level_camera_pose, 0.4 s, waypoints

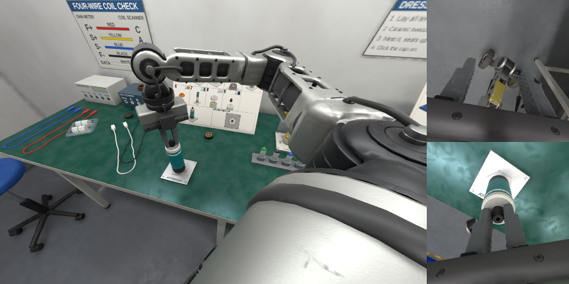R -124 290 303, -1 100 0, 87 1 50, 17. L -442 229 -104, 0 100 0, 35 0 94, 57. Base. Head -44 44. Camera 440, 0 69 72, 100 0 0
R469573326499600500587501550017 L390557224500600500535500594057 B500500500 E500500

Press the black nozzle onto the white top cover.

R469573326499600500587500550000 L390557224501600500535500594057 E501500
